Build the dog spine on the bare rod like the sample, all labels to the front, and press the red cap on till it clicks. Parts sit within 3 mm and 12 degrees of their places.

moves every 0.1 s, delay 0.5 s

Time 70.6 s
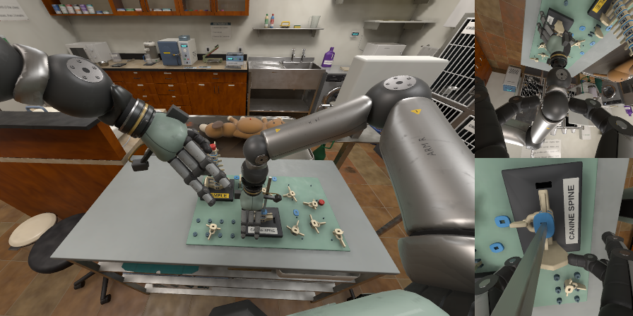C543 R510638324499600497493496400040t500468630i523578645m500525631r477578645e577530323 L486558315567572519473500596038t500529629i523399631m500473631r477399631e372514262

R502502501t500500501m500501500
Rt500500501
Rt500500502m500501500
Rt500499502m500501499
Rt500496506m500503500
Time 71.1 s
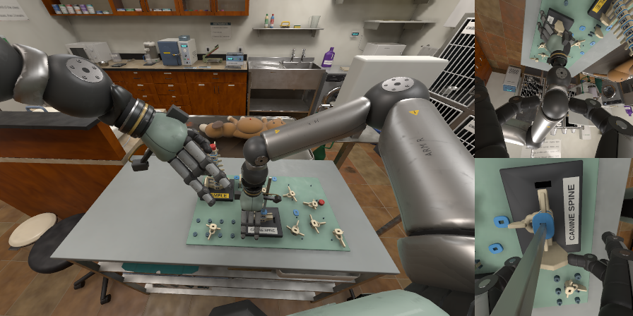C543 R510639324499600497493497400040t500468630i523578645m500525631r477578645e577531323 L486558315567572519473500596038t500529629i523399631m500473631r477399631e372514262

Rt500490510i500508496m500509504r500508496
Rt500492509i500514492m500510507r500514492
Ri500517489r500514492
Rt500497502i500516489r500513491
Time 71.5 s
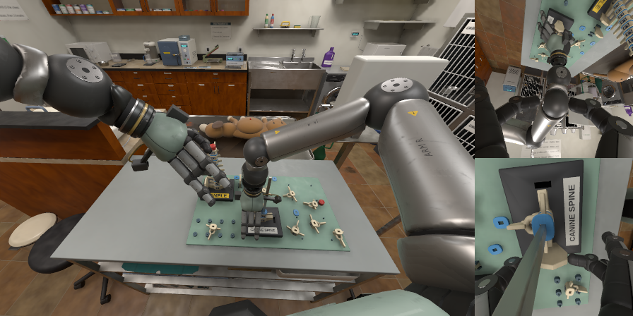C543 R510639324499600497493497400042t500467631i523578645m500527631r477578645e577531323 L486558315567572519473500596038t500529629i523399631m500473631r477399631e372514262

Rt500501499i500512492r500510493
Rt500499499r500508494
Rt500503496i500504497
Rt500504495r500504497
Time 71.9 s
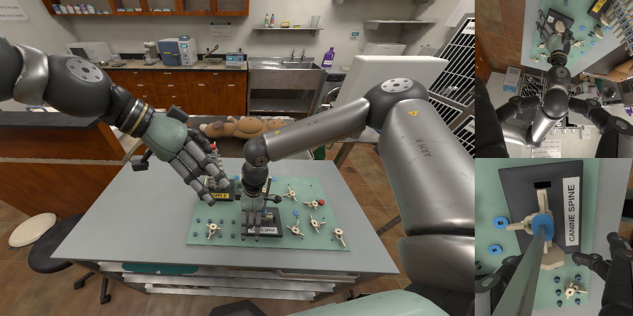C543 R510639324499600497493497400056t500459639i523584642m500533634r477584642e577531323 L486558315567572519473500596038t500529629i523399631m500473631r477399631e372514262

Ri500503497r500504497
Ri500502498r500503498
R501498501t500501498
R500489501i500502498
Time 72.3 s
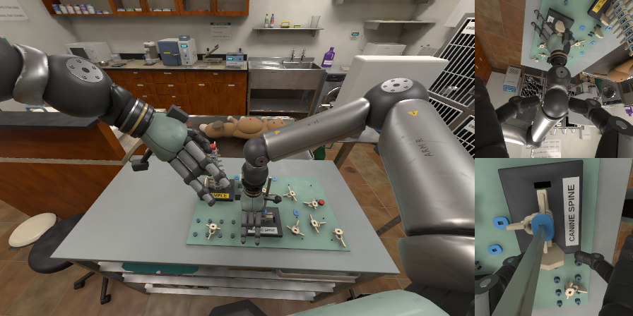C543 R510639324499600497493496400062t500457641i523601631m500537638r477598633e577531323 L486558315567572519473500596038t500529629i523399631m500473631r477399631e372514262

R500479500
R501474500
R501473500
R501472500
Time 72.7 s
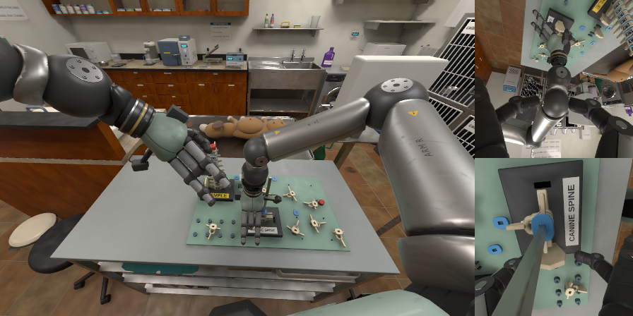C543 R510639324499600497493496400059t500461637i523601630m500537638r477603629e577531323 L486558315567572519473500596038t500529629i523399631m500473631r477399631e372514262

R501473500e503483493
R500472501e503481492
R500474503
R499479509499500501500
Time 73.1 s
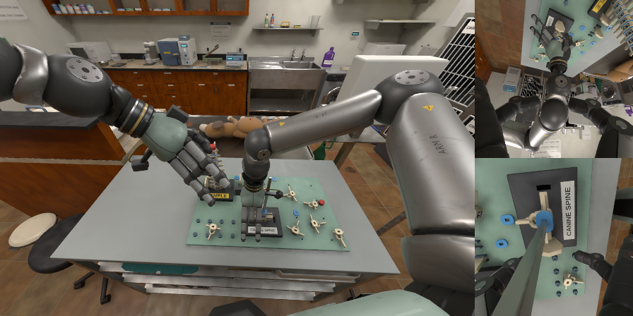C543 R510632324498600496493496400058t500462635i523601631m500537638r477603629e578527322 L486558315567572519473500596038t500529629i523399631m500473631r477399631e372514262

R498486517499499502500
R497495524499499502500
R495504531499499503500
R493512541500499504500
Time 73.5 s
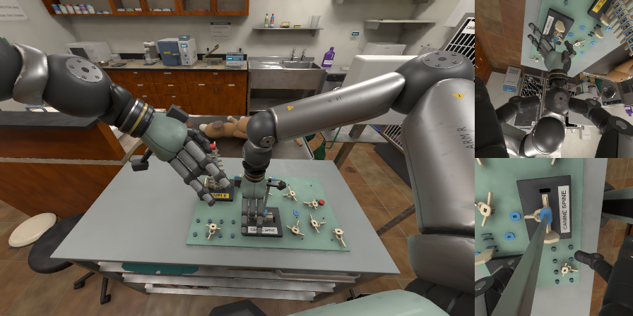C543 R510620324498600496494496400058t500462635i523601631m500537638r477603629e580520318 L486558315567572519473500596038t500529629i523399631m500473631r477399631e372514262

R491516551500499505500
R491517557500499506500e483515510
R491517557500499506500e479514510
R491517553501499506500
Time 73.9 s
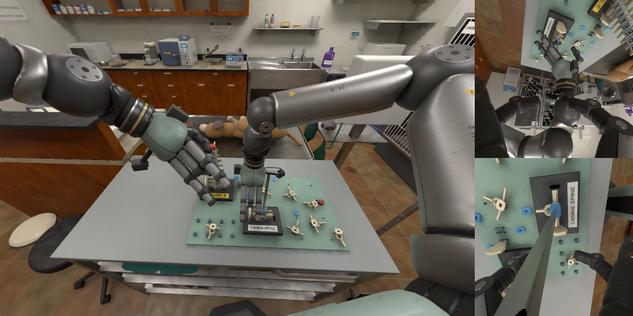C543 R509615333495600496494496400058t500462635i523601631m500537638r477603629e581518318 L486558315567572519473500596038t500529629i523399631m500473631r477399631e372514262

R492519543501498505500
R495522527501499503500
R497523512
R498514502
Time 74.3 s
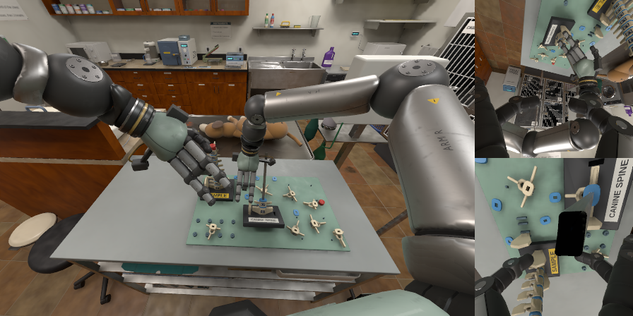C543 R505622355488599497495496400058t500461635i523601631m500537638r477603629e576523321 L486558315567572519473500596038t500529629i523399631m500473631r477399631e372514262

hold
hold
R499501497
R499502497
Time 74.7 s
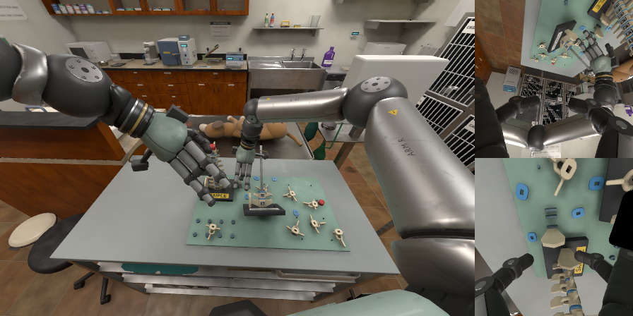C543 R503631371483598497496496400058t500461635i523601631m500537638r477603629e568531324 L486558315567572519473500596038t500529629i523399631m500473631r477399631e372514261

R499510495500501500500
R499518492500502500500
R499522493
R499520496t500501499i500502498m500498498
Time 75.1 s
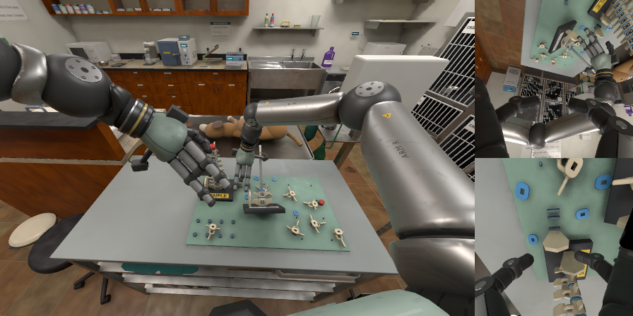C543 R503633372483598497496497400058t500461635i523601631m500537638r477603629e567533325 L486558315567572519473500596038t500529629i523399631m500473631r477399631e372514261

R499512498t500505494m500495493
Rt500508493m500492493
Rt500510495m500490495
R500499498t500508497m500489498
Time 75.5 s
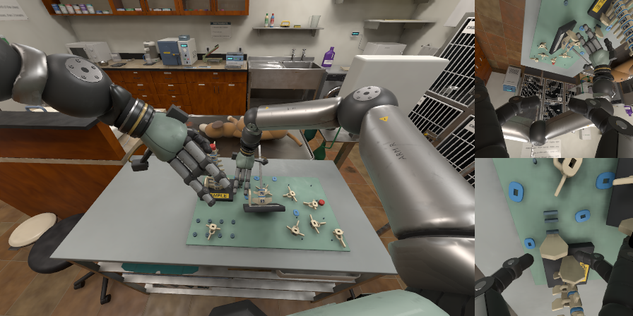C543 R502638370483598497495497400058t500461635i523601631m500537638r477603629e568535326 L486558315567572519473500596038t500529629i523399631m500473631r477399631e372514261

Rt500504500m500495499
Rt500495505i500502498
Rt500498504i500499500m500493496r500497503
Rt500501503i500496503m500490496r500493506
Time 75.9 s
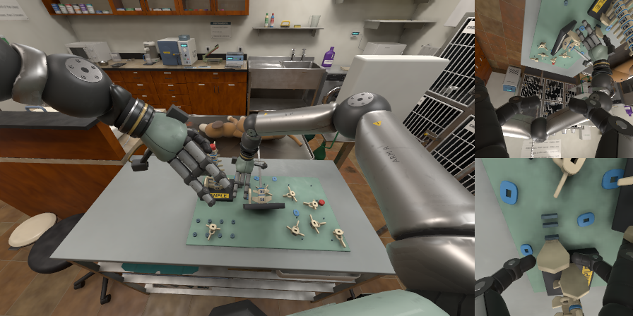C543 R502643370483598497495496400046t500467630i523600631m500531631r477603629e567539326 L486558315567572519473500596038t500529629i523399631m500473631r477399631e372514261

Rt500505500i500494505m500493497r500492506
Rt500508496i500495504m500493499r500493506
Rt500508494i500496502r500494505
Ri500497502r500493504
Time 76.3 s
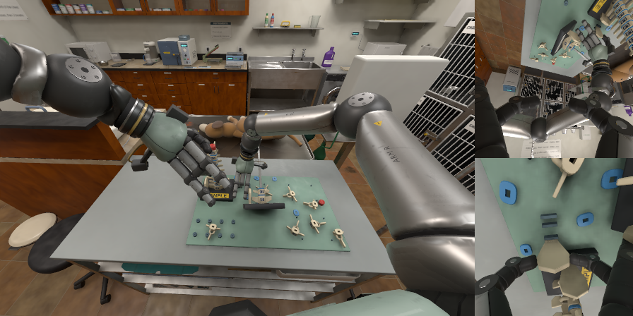C543 R502643370483598498494497400043t500467631i523600632m500528631r477603629e568539326 L486558315567572519473500596038t500529629i523399631m500473631r477399631e372514261

Rm500491497
R500498499i500495503
R500486499
R501473499
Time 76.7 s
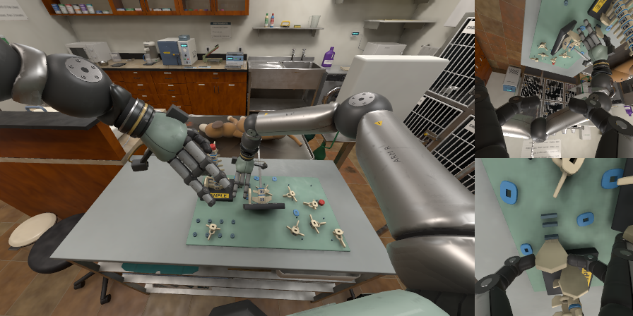C543 R502643370482598498494497400041t500467632i523592638m500526630r477595636e568539326 L486558315567572519473500596038t500529629i523399631m500473631r477399631e372514261

R509469496500499500500t500505498i500497502
R521472491499497499500
R537478486499495497500e525480490
R551484481499493497500e534481486
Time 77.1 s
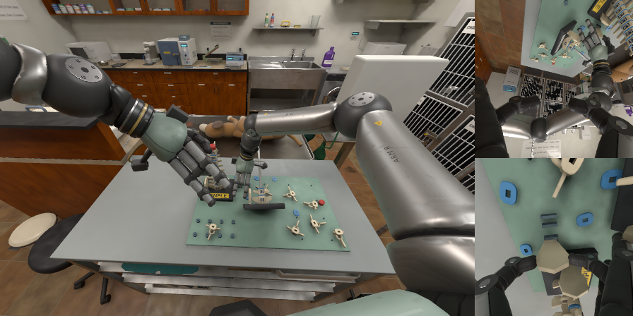C543 R502642370483598498494497400040t500468629i523588641m500526631r477584643e568539326 L486558315567572519473500596038t500529629i523399631m500473631r477399631e372514261

R565494474498490495500t500504499m500489496
R566500468498488496500
R559506460499489498500i500502499e549505479
R541511455500491503500i500494504e550515478
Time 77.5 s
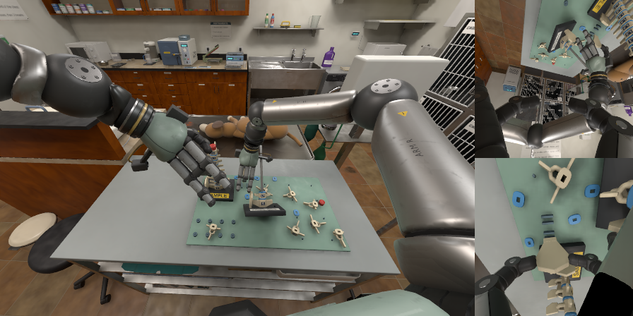C543 R507629368483599498496498400040t500468629i523582644m500526631r477584643e573532324 L486558315567572519473500596038t500529629i523399631m500473631r477399631e372514261

R519509448500496506500
R501506441499501506500
R494506442499506503500i500498501
R491507450499508501500
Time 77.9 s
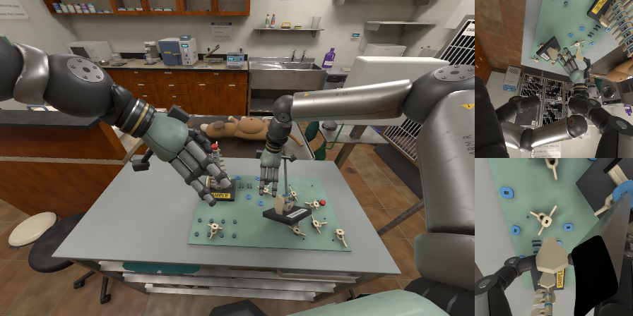C543 R531624357490599496503496400040t500467630i523596635m500525631r477584643e592524317 L487558315567572519473500596038t500529629i523399631m500473631r477399631e374514262

R495512468499507500500i500496502
R499517483
R500511493499501500500i500497502e496502504
Ri500496502
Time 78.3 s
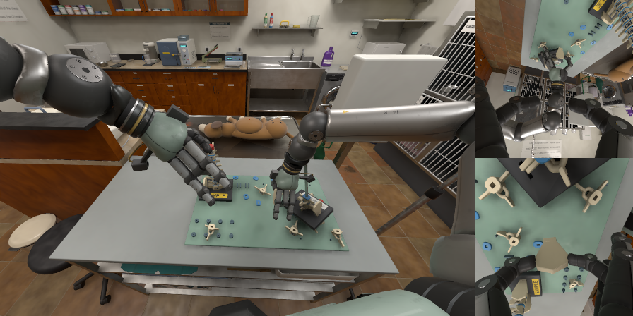C543 R536627334483598497503498400040t500467630i523588640m500525631r477584643e609530305 L486558315567572519473500596038t500529629i523399631m500473631r477399631e371514262

R500499499
Ri500499500
R500498497500498501500i500499500
R501492490500491505500i500498501
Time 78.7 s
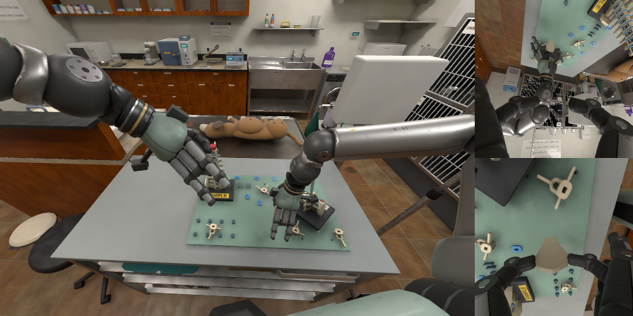C543 R534633322483598498495497400040t500467630i523584642m500525631r477584643e614534304 L486558315567572519473500596038t500529629i523399631m500473631r477399631e372514262

R502485481499483509500
R503479473498476513500i500497501
R502476470497471515500
R502479474496475513500
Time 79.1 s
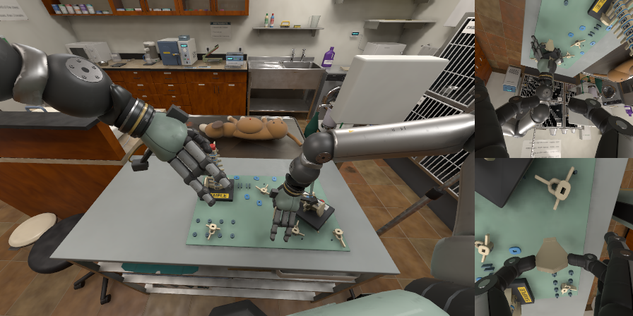C543 R534633322483598498495497400040t500467630i523581644m500525631r477584643e613534304 L486558315567572519473500596038t500529629i523399631m500473631r477399631e372514262

R501485482496482509500
R499492491498491504500
hold
hold
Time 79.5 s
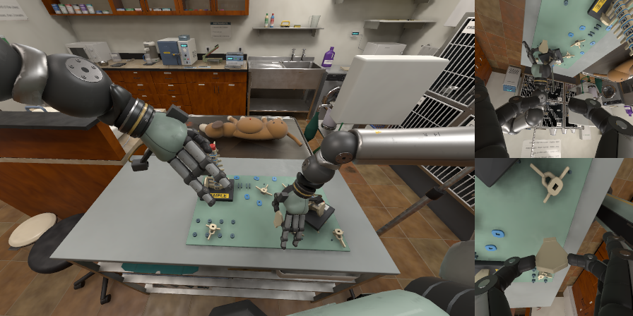C543 R535626313470595489524496403040t500467630i523578645m500525631r477583643e622536295 L486558315567572519473500596038t500529629i523399631m500473631r477399631e372514261

R500499499500500500500
hold
hold
B499493497
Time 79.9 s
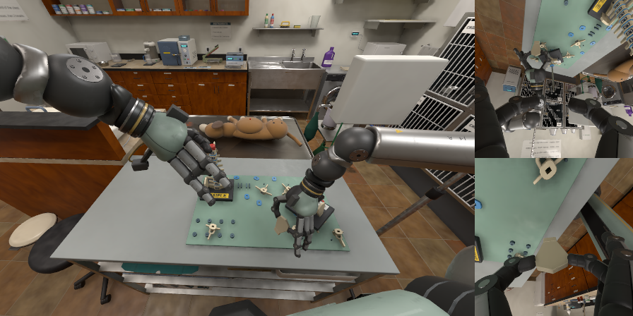C543 R535621306464591478546497411040t500467630i523578645m500525631r477583643e627538289 L486558315567572519473500596038t500529629i523399631m500473631r477399631e372514262

B497481493
B495467488
B493456484
B491447480
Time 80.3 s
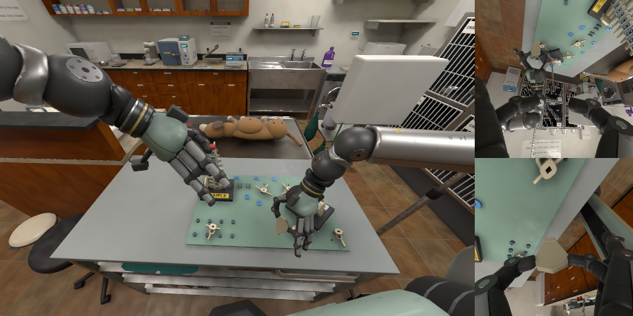C543 R535621307464591478546497411040t500467630i523578645m500525631r477583643e627538289 L486558315567572519473500596038t500529629i523399631m500473631r477399631e372514262

R505500499 B490443479
B489442478
B490443479
B491450481
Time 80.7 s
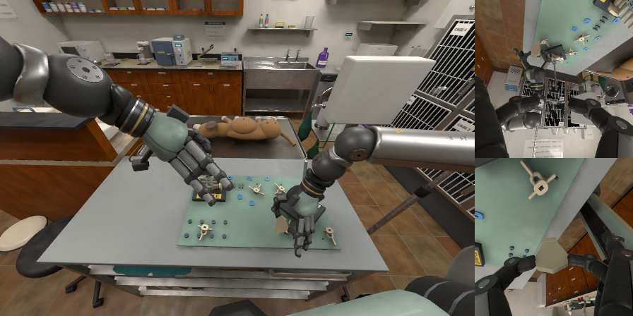C543 R537620306464591478546496411040t500467630i523578645m500525631r477583643e627538290 L487558315567572519473500596038t500529629i523399631m500473631r477399631e372514261

B493459484
B494468487
B497480493
hold
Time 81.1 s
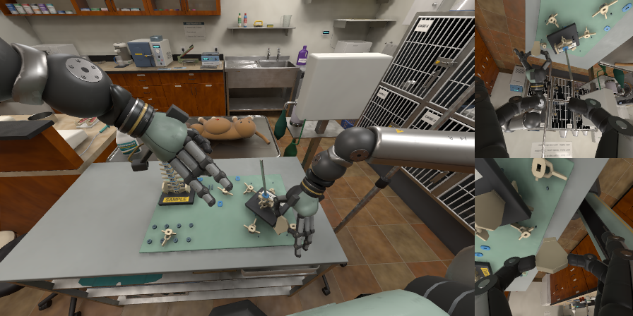C543 R535621306464590478546497411040t500467630i523578645m500525631r477583643e623538290 L486558315567572519473500596038t500529629i523399631m500473631r477399631e367514260

hold
hold
hold
hold
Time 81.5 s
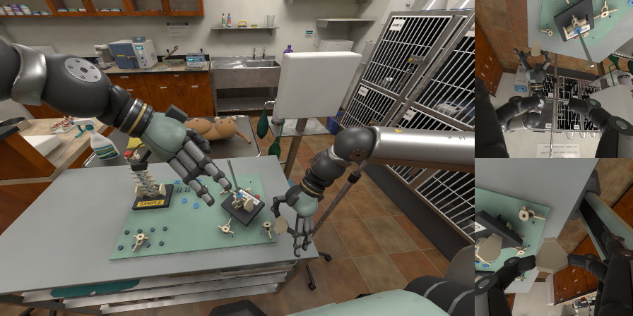C543 R534621306463590478546497411040t500467630i523578645m500525631r477583643e624538289 L485558315566572519473500596038t500529629i523399631m500473631r477399631e368514261

hold
hold
hold
hold
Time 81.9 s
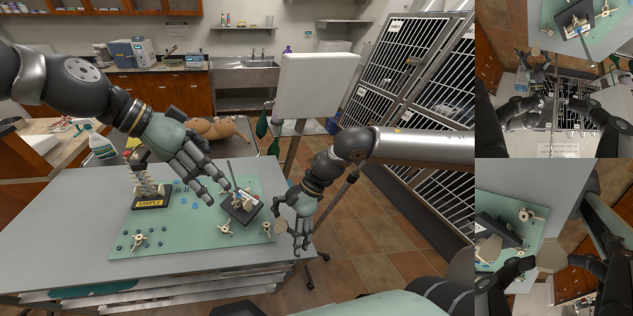C543 R535620307464591478546497411040t500467630i523578645m500525631r477583643e628538289 L485558315567572519473500596038t500529629i523399631m500473631r477399631e372515261

hold
L500502503498489504500
L502504508495478508500
L505506512491469511500
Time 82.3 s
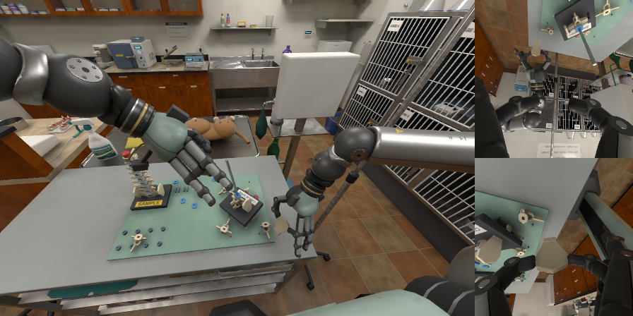C543 R535621307464590478546497411040t500467630i523578645m500525631r477583643e626538289 L486558315567572519473500596038t500529629i523399631m500473631r477399631e371514262

L505508516488462513500t500498500i500498498m500502500r500498498e549459521
L504508517486460512500t500495500m500505500e557461522
L503508518484459510500t500495499i500499499m500507498r500499499e559470524
L503509519483459506500t500499500i500498498m500501500r500498498e557481525
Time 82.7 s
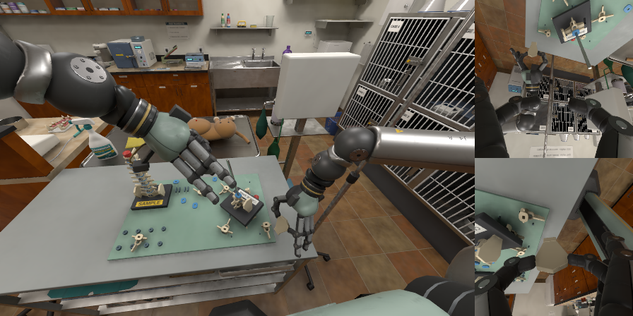C543 R536621307464591478546497411040t500467630i523578645m500525631r477583643e628538289 L486559317561575524462501592038t500529629i523399631m500473631r477399631e374513262

L502510519483459504500t500498500m500501500e552490522
L501510518482460501500t500497499i500499499m500507498r500499499e546493516
L501509518482461498500t500501500i500497498m500501500r500497497e539496512
L500509519483461495500t500499500m500501500e528503514
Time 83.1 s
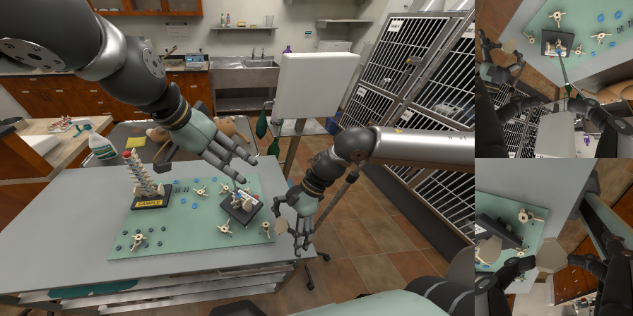C543 R535621307464591478546497411040t500467630i523578645m500525631r477583643e627538289 L487562323534588534423505564035t500528629i523399631m500475631r477400631e392497270

L500510519485462492500m500497502e515514519
L499512518486463490500m500498501r500497498e504518518
L499515516488466489500e495520516
L501518510493476492500r500496496
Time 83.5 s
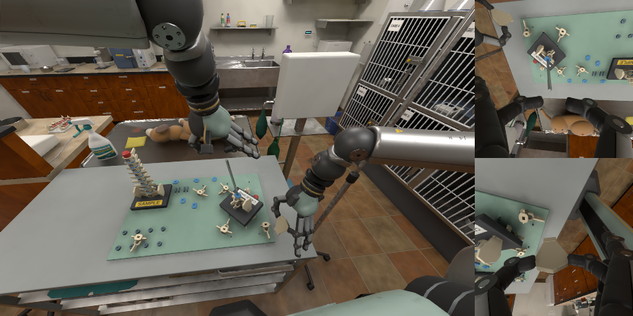C543 R535621306464591478546497411040t500467630i523578645m500525631r477583643e627538289 L487568333509598518400509497026t500524628i523400632m500480629r477401632e415491279

L503521504497487495500r500498498
L502513500499495498500
L500504498
L500499498
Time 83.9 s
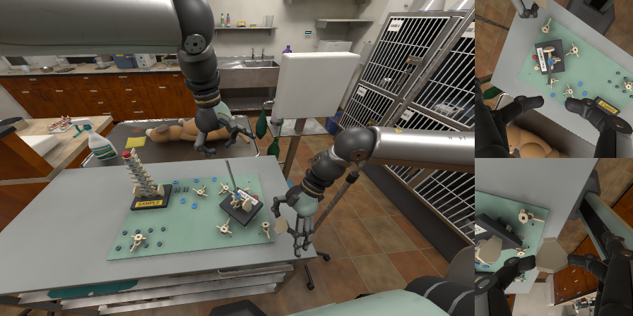C543 R535621306464591478546497411040t500467630i523578645m500525631r477583643e626538289 L488573341515599501420513442028t500524629i523398629m500479631r477400631e422495285

hold
L499501498
L503510497
L507519496
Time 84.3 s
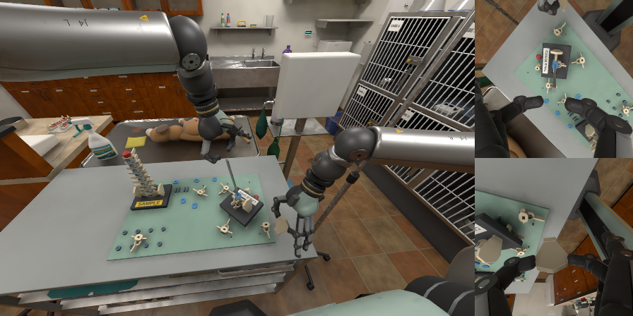C543 R535621306464591478546497411040t500467630i523578645m500525631r477583643e627538288 L489580343521598499433514427028t500524629i523398629m500478631r477397629e419503290

L507522497
L504521497t500498500m500502500
L501512498t500495500m500505500
hold
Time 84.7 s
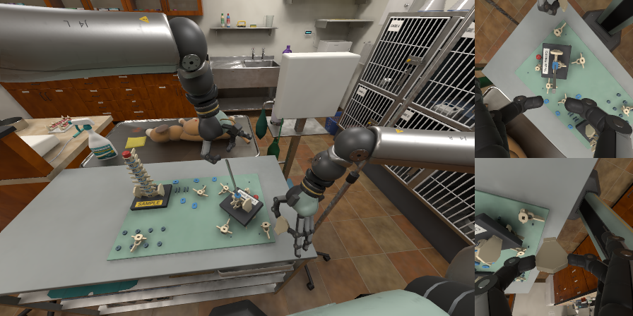C543 R535621306464591478546497411040t500467630i523578645m500525631r477583643e627538289 L490581343521598499433514427028t500524629i523398629m500478631r477397629e419503291

L499499498m500505500
Lt500497500m500505500
Lt500497500m500505500
Lt500497500m500505500
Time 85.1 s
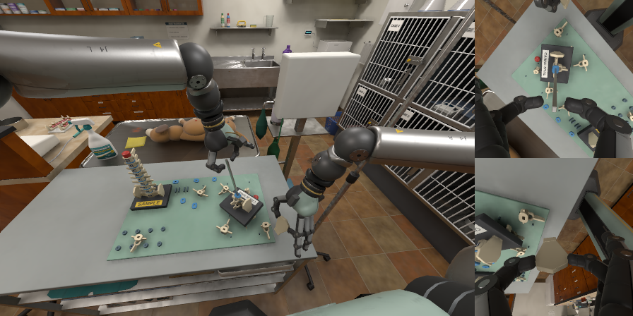C543 R535621306464590478546497411040t500467630i523578645m500525631r477583643e627538289 L492590342521598499433514427027t500523629i523398629m500479631r477397629e419508294

Lt500496500m500505500
Lt500496500m500505500
Lt500496500m500505500
Lt500496500m500505500
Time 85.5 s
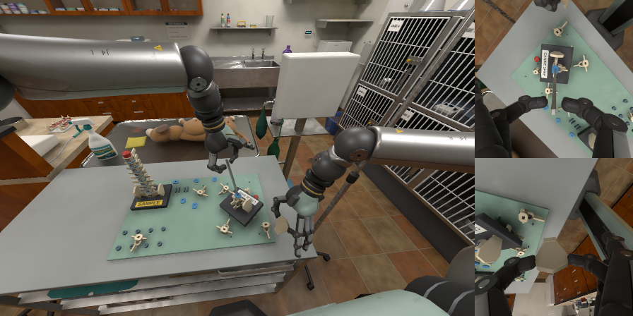C543 R535621306464591478546497411040t500467630i523578645m500525631r477583643e627538289 L493590342521598499433514427018t500520629i523398629m500484631r477397629e419508294

Lt500496500m500501500
Lt500495500m500499500
Lt500497498i500501501m500506497r500501501
Lt500492494i500505504m500517489r500505504
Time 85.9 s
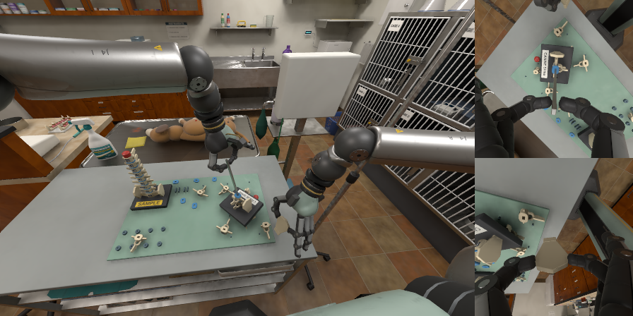C543 R535621306464591478546497411040t500467630i523578645m500525631r477583643e627538289 L493590342521598499433514427007t500516629i523398629m500490631r477397629e419508294

Lt500487490i500506505m500525481r500506505
Lt500486488i500506505m500525479r500506505
Lt500484489i500506505m500526480r500506505
Li500506505r500506505
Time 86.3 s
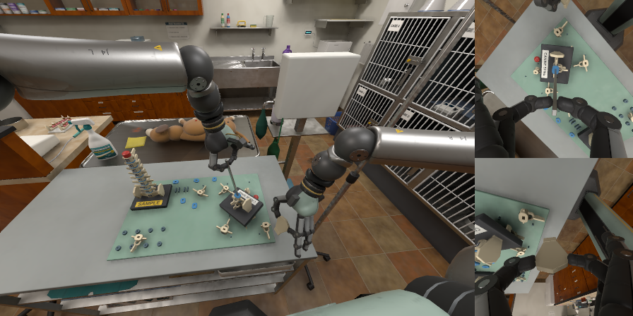C543 R535621306464591478546497411040t500467630i523578645m500525631r477583643e627538289 L493590342521598499433514427003t500512630i523398629m500491631r477397629e419508294

Li500507505r500507505
Li500507504m500526479r500507504
L499499498i500506504r500506504
L503498498500500502500i500507504r500506504
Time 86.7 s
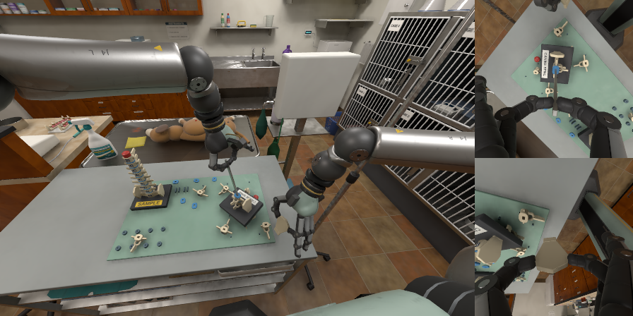C543 R535621306464590478546497411040t500467630i523578645m500525631r477583643e627538288 L493590342521598499433514427000t500511629i523403634m500493630r477403634e419508294

L506496497501500504500i500507504r500507504
L509495496501500504500i500505502r500504502
L509495496501500504500i500504502
L508494495501501505500i500503501r500502501e522491499
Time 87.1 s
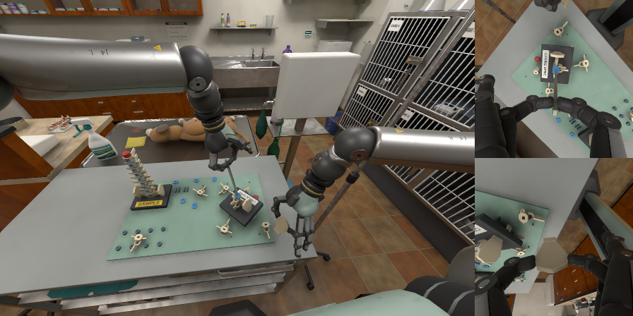C543 R535621306464591478546497411040t500467630i523578645m500525631r477583643e627538289 L493590342521598499433514427000t500511629i523411640m500494631r477411640e419508294

L508494496501501505500i500504502r500503501e524491498
L509494496501501505500
L508494496501500505500
L508494496501500504500t500484488r500503501
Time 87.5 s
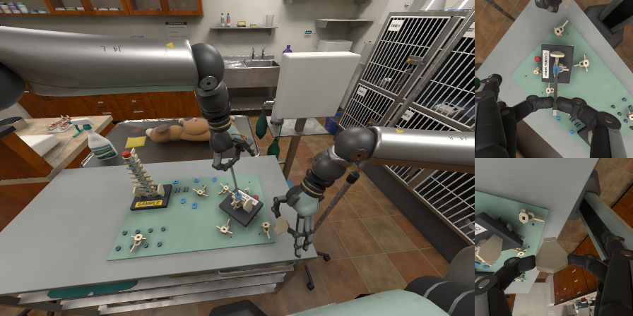C543 R535621306464590478546497411040t500467630i523578645m500525631r477583643e627538288 L496590342517599500432512427000t500511629i523418643m500493631r477417643e423507294

L508494496501501504500
L506492497501501504500
L504486497
L501483497500500501500
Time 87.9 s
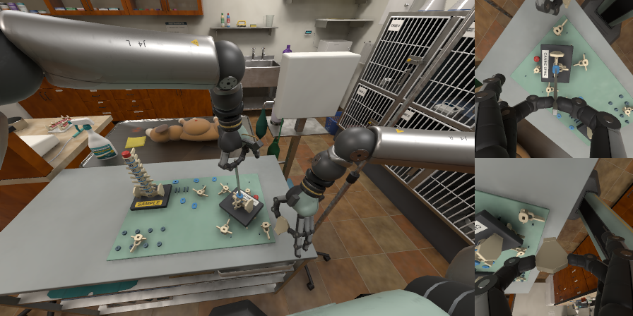C543 R535621306464591478546497411040t500467630i523578645m500525631r477583643e627538288 L500589341509600501431507428000t500511629i523422645m500494632r477420644e432504293

L499483497m500526476
L498485497e507493495
L499488497e507493494
L499493498t500484489m500523481e506496496
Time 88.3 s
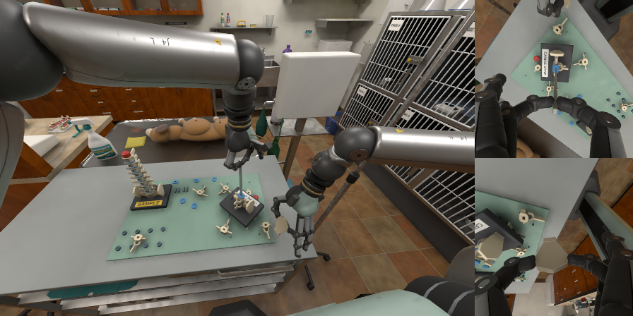C543 R535621306464590478546497411040t500467630i523578645m500525631r477583643e626538288 L503588340503600503430504429000t500511630i523422645m500494632r477422645e440502292

L499503498e504501500
hold
Lt500485490
hold
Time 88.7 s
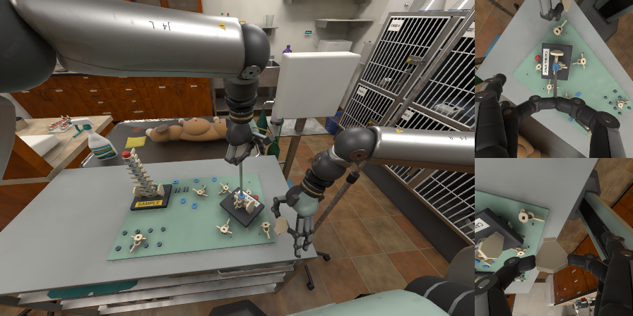C543 R535621306464591478546497411040t500467630i523578645m500525631r477583643e627538288 L503581340503600503430504429000t500509627i523422645m500498629r477423645e442499291

hold
Lt500487491i500503501m500521484r500503501
L498499497t500491493i500506502m500515488r500507503
Lt500495496i500507503m500510493r500507503
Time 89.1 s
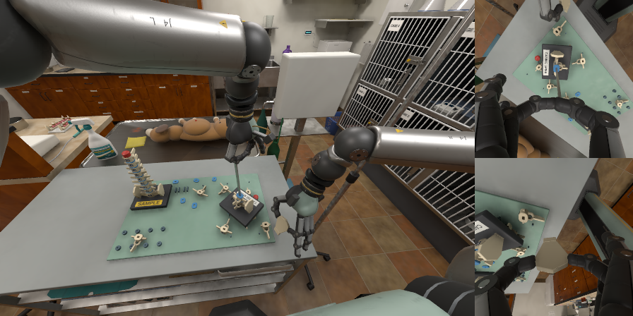C543 R535621306464590478546497411040t500467630i523578645m500525631r477583643e626538289 L503581340503600502430504429000t500508628i523422645m500497629r477423645e443498290

Lt500499498i500507503m500503497r500507503
Lt500502500i500503501m500498500r500503501
Lt500502500i500493497r500492497
L497499499500500499500t500503500i500489495m500497500r500489495
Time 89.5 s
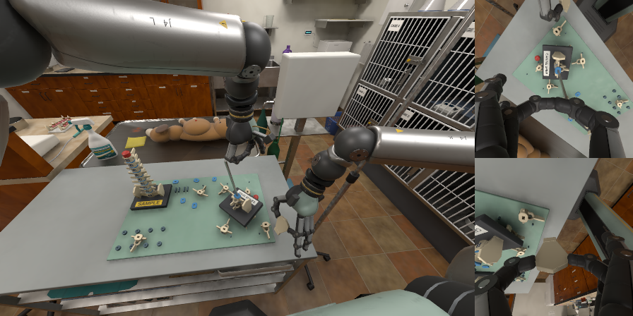C543 R535620306464591478546497411040t500467630i523578645m500525631r477583643e626538289 L503581340503600503430504429000t500508628i523424646m500497629r477424645e443498290

L492498499500500497500t500508501i500484493m500490501r500481491
L487496500500500495500t500513501i500476486m500483502r500483491
L485496500499499495500t500513501i500481488m500483502r500478485
L486497499499499495500i500484488r500485490
